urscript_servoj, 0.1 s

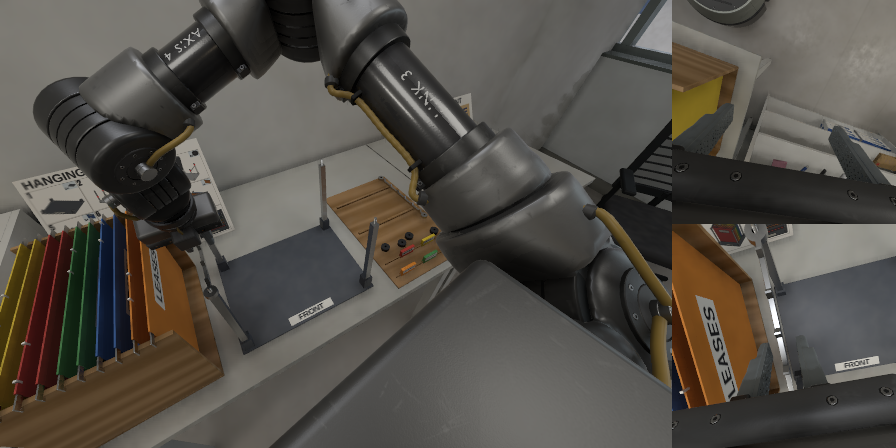R joints 121 0 -115 105 -66 6 22, 526 -35 251, 34 -5 -94, -16 -99 0, 28. L joints -25 127 28 120 -70 27 142, 408 442 302, 0 0 -100, 0 100 0, 110. Torso joints 704. Base. Head -38 47. Camera 113 -49 642, 54 -42 -73, -62 -79 0
servoj([2.1191, -0.0006, -2.0053, 1.8404, -1.1529, 0.1004, 0.3879]) # right
rq_move(190) # right
servoj([-0.4365, 2.2192, 0.4847, 2.0996, -1.2172, 0.4707, 2.4827]) # left
rq_move(0) # left
set_torso([0.704])
set_base([0.000, 0.000, 0.0000])
set_head([-0.6640, 0.8198])

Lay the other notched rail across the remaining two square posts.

servoj([2.1679, 0.0246, -1.9775, 1.8455, -1.1733, 0.1518, 0.3693]) # right
servoj([-0.4338, 2.2183, 0.4850, 2.1031, -1.2181, 0.4706, 2.4850]) # left
